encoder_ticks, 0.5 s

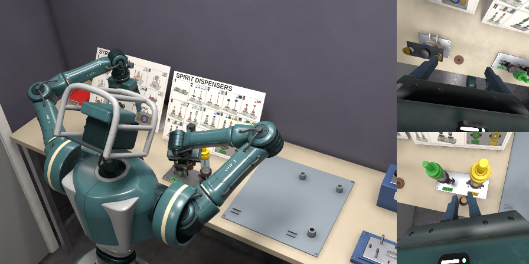R joints 119 26 -105 134 -103 69 90, 361 -25 1049, 46 18 -87, 38 -93 1, 22. L joints 122 57 -108 92 -73 99 -147, 467 334 1121, 0 0 -100, 0 -100 0, 110. Torso joints 409. Base. Camera -631 -781 2175, 64 45 -62, 53 -85 -7
3401,2343,856,3570,877,2835,3072,22,3434,2699,824,3092,1218,3175,379,110,409,0,0,2048

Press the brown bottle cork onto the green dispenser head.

3409,2187,919,3360,964,2854,3009,19,3434,2699,824,3093,1218,3174,380,110,410,0,0,2048
